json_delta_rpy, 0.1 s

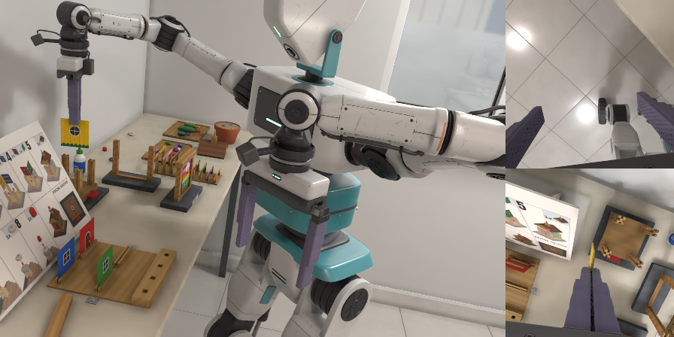R 475 -422 271, -1 1 -100, -54 -84 0, 1. L 380 290 254, 0 0 -100, 14 -99 0, 128. Base. Camera 854 774 675, -60 -71 -37, -80 59 15

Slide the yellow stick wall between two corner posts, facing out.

{"right": {"position": {"x": 1.6, "y": -15.6, "z": -11.2}, "rotation": {"roll": -0.1, "pitch": 0.0, "yaw": -2.9}, "grip": 0.00}}
